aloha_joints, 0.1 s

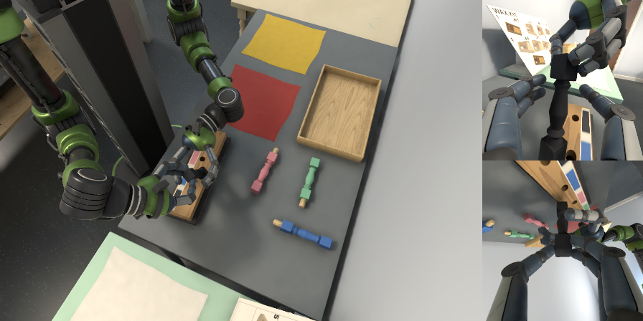R joints 11 -2 125 45 -91 -152, 442 -108 170, -16 79 -59, -97 -2 24, 21, tips 0 -19 145, 12 20 146, -12 19 146. L joints -20 -14 109 81 -72 10, 438 -93 127, 63 -77 -12, -77 -63 -4, 50, tips 0 34 146, 12 -33 146, -12 -33 146. Torso joints 617. Base. Camera 759 -243 841, -34 34 -88, 71 71 0
[-0.348, -0.253, 1.906, 1.419, -1.249, 0.174, 0.40, 0.000, 0.034, 0.146, 0.012, -0.033, 0.146, -0.012, -0.033, 0.146, 0.196, -0.031, 2.181, 0.780, -1.587, -2.657, 0.17, 0.000, -0.019, 0.145, 0.012, 0.020, 0.146, -0.012, 0.019, 0.146, 0.617, 0.000, 0.000, 0.000]

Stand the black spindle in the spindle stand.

[-0.296, -0.315, 1.966, 1.426, -1.300, 0.163, 0.40, 0.000, 0.034, 0.145, 0.012, -0.033, 0.146, -0.012, -0.033, 0.146, 0.197, -0.024, 2.203, 0.773, -1.603, -2.650, 0.04, 0.000, -0.008, 0.142, 0.012, 0.010, 0.143, -0.012, 0.009, 0.143, 0.617, 0.000, 0.000, 0.000]
